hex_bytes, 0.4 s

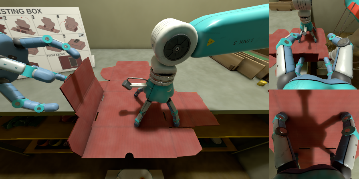R 66 263 187, -1 100 0, 70 0 71, 126, tips 0 -84 116, 84 0 116, 0 84 116, -84 0 116. L -138 103 139, 89 45 0, 32 -63 -71, 93, tips 0 53 124, 53 0 123, 0 -53 123, -53 0 123. Base. Head 0 43. Camera 269, 0 68 73, 100 0 0

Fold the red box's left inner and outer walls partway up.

8008008008008008000008008008008008008008007F07F880E8007F78B389CAAA79A859800444800800800800800800800800800800800800800800800800800
